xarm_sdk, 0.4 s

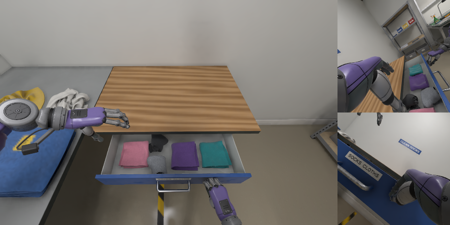R 271 -162 726, 64 15 -75, 73 17 66, 0, tips 15 46 123, 21 54 125, 4 48 124, -12 49 121. L 383 191 971, 12 -36 -93, -31 87 -38, 92, tips 15 7 124, 21 -101 125, 4 -100 125, -13 -101 121. Base. Head 0 50. Camera 138 0 1367, 64 0 -77, 0 -100 0
right.set_servo_cartesian([270.6, -161.9, 726.0, 138.6, 0.2, 103.2])
right.set_gripper_position(0)
right.move_thumb(14.9, 46.5, 123.1)
right.move_index(21.0, 54.0, 125.1)
right.move_middle(3.9, 48.3, 123.9)
right.move_ring(-12.3, 49.3, 121.1)
left.set_servo_cartesian([383.1, 190.9, 971.4, -157.9, -0.1, -160.6])
left.set_gripper_position(816)
left.move_thumb(14.6, 6.8, 124.0)
left.move_index(20.7, -100.5, 125.3)
left.move_middle(3.7, -100.1, 125.1)
left.move_ring(-12.8, -101.1, 121.3)
base.move(0.0, 0.0, 0.0)
head.move(-0.1, 49.9)

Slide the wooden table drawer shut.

right.set_servo_cartesian([307.3, -161.8, 724.6, 135.6, -0.2, 100.8])
right.set_gripper_position(1)
right.move_thumb(17.5, 64.2, 115.0)
right.move_index(20.0, 42.5, 120.2)
right.move_middle(4.2, 44.8, 122.2)
right.move_ring(-12.8, 51.5, 121.3)
left.set_servo_cartesian([383.3, 190.8, 971.3, -157.9, -0.1, -160.6])
left.set_gripper_position(811)
left.move_thumb(14.7, 6.9, 123.8)
left.move_index(20.6, -100.7, 125.3)
left.move_middle(3.7, -100.3, 125.1)
left.move_ring(-12.8, -101.4, 121.1)
base.move(-0.2, 0.0, 0.0)
head.move(-0.1, 49.8)
